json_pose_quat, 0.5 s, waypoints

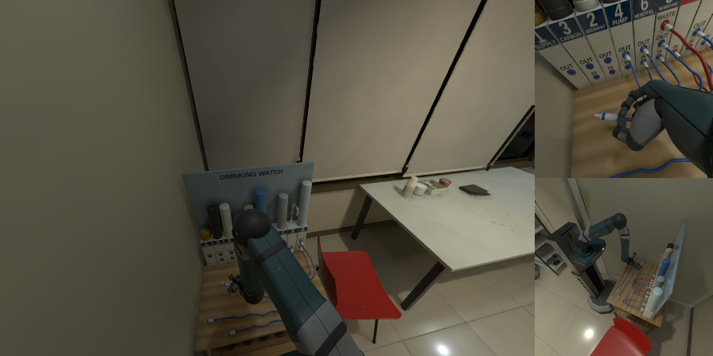R 481 242 895, 13 72 -68, 78 -50 -38, 0, tips 18 35 106, 21 50 108, 6 44 66. Camera 27 156 1775, 83 -16 -54, -19 -98 0
{"arm": {"position": [0.481, 0.242, 0.895], "rotation": [0.330, -0.836, -0.375, -0.228], "gripper": 0.000, "thumb": [0.018, 0.035, 0.106], "index": [0.021, 0.050, 0.108], "middle": [0.006, 0.044, 0.066]}}

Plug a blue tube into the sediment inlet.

{"arm": {"position": [0.583, 0.244, 0.905], "rotation": [0.410, -0.884, -0.013, -0.226], "thumb": [0.019, 0.046, 0.100], "index": [0.022, 0.038, 0.100], "middle": [0.006, 0.045, 0.064]}}
